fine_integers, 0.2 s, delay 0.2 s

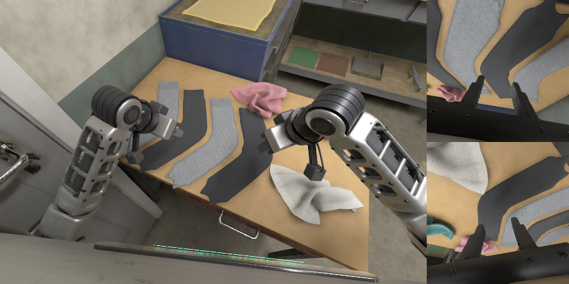R 376 -115 933, 30 16 -94, -48 88 0, 49. L 409 157 914, 44 -17 -88, 36 93 0, 49. Base. Head 6 57. Camera 109 7 1339, 54 5 -84, 10 -100 0
37635,-11524,93290,-6956,27132,1228,4910,40863,15702,91389,4875,26122,-1178,4910,0,0,0,995,10010

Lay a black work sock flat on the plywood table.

37636,-11524,93295,-6956,27128,1233,4911,40862,15702,91386,4875,26125,-1173,4910,0,-1,536,979,10040
